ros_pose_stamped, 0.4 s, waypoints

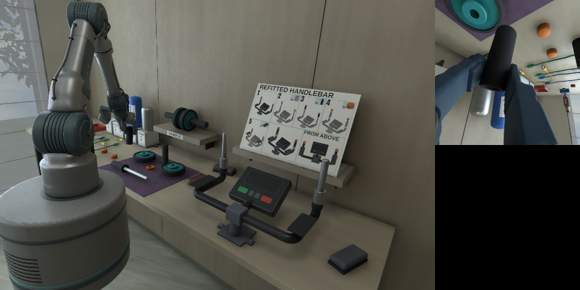R 613 212 177, 60 27 -75, -31 95 10, 34. Base. Camera -540 -624 579, 91 26 -32, 29 -96 4
pose: {position: {x: 0.6125, y: 0.2116, z: 0.1775}, orientation: {x: -0.130, y: 0.926, z: 0.099, w: 0.340}}
gripper: {position: 0.0339}
base: {forward: 0.0000, left: 0.0000, turn_left: 0.000}

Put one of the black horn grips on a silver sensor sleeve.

pose: {position: {x: 0.5502, y: 0.0680, z: 0.2063}, orientation: {x: -0.058, y: 0.947, z: 0.077, w: 0.308}}
gripper: {position: 0.0324}
